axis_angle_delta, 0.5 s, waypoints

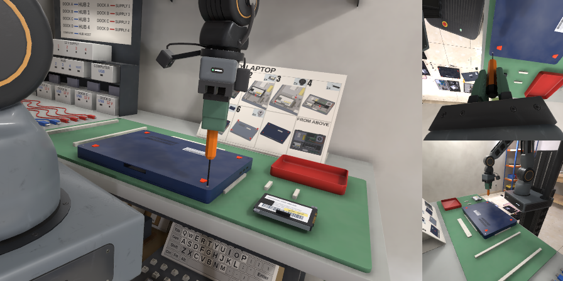R 377 -36 160, 1 0 -100, 86 51 1, 18. Base. Camera -5 -317 257, 77 57 -27, 62 -78 12

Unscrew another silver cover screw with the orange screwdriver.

position: 0.0 -0.1 -0.3; rotation: -0.01 0.00 1.00 70.0; gripper: 0.8
base: 0.0 0.0 0.0
